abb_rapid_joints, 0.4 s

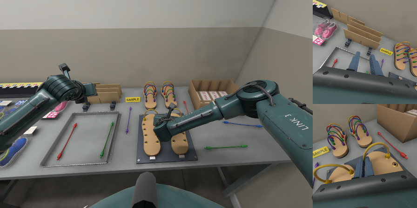R joints 84 16 -123 97 18 -83 -55, 558 -97 65, 85 -22 -48, -26 -97 0, 5. L joints 48 47 -43 112 26 -82 -125, 579 269 215, 77 12 -63, 17 -98 2, 30. Torso joints 444. Base. Camera 110 -5 540, 75 -5 -66, -7 -100 0
T_ROB_R: MoveAbsJ [83.5,15.7,-123.2,96.7,18.3,-82.8,-55.3], vmax, fine, tool0;
T_ROB_R: g_MoveTo 4.6;
T_ROB_L: MoveAbsJ [48.2,46.7,-43.2,112.0,26.3,-81.9,-125.3], vmax, fine, tool0;
T_ROB_L: g_MoveTo 29.6;
Set_torso [444.2];
Set_base [0.0,0.0,0.0];

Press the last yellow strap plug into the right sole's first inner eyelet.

T_ROB_R: MoveAbsJ [82.3,15.8,-123.7,95.7,19.1,-80.6,-55.7], vmax, fine, tool0;
T_ROB_R: g_MoveTo 0.5;
T_ROB_L: MoveAbsJ [48.6,46.3,-43.4,111.3,26.4,-81.9,-125.7], vmax, fine, tool0;
Set_torso [442.6];
Set_base [0.0,0.1,0.0];
